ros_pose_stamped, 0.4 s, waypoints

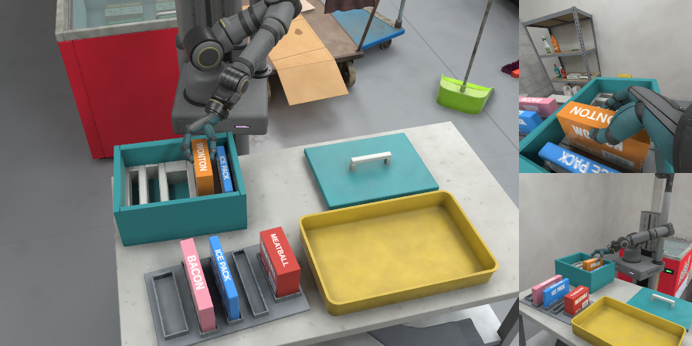R 453 25 151, 78 14 -61, 19 -98 2, 35, tips 13 16 104, 17 63 105, 3 63 105. Base. Camera 1433 187 1072, -71 -1 -71, -1 100 0
pose: {position: {x: 0.4532, y: 0.0254, z: 0.1511}, orientation: {x: -0.894, y: -0.092, z: -0.438, w: 0.034}}
gripper: {position: 0.0348}
thumb: {thumb_x: 0.0128, thumb_y: 0.0158, thumb_z: 0.1043}
index: {index_x: 0.0173, index_y: 0.0631, index_z: 0.1051}
middle: {middle_x: 0.0033, middle_y: 0.0633, middle_z: 0.1053}
base: {forward: 0.0000, left: 0.0000, turn_left: 0.000}

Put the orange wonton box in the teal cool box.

pose: {position: {x: 0.4559, y: 0.0256, z: 0.1436}, orientation: {x: -0.899, y: -0.092, z: -0.426, w: 0.034}}
gripper: {position: 0.0199}
thumb: {thumb_x: 0.0138, thumb_y: 0.0288, thumb_z: 0.1023}
index: {index_x: 0.0179, index_y: 0.0544, index_z: 0.1041}
middle: {middle_x: 0.0036, middle_y: 0.0578, middle_z: 0.1040}
base: {forward: -0.0001, left: 0.0001, turn_left: 0.000}
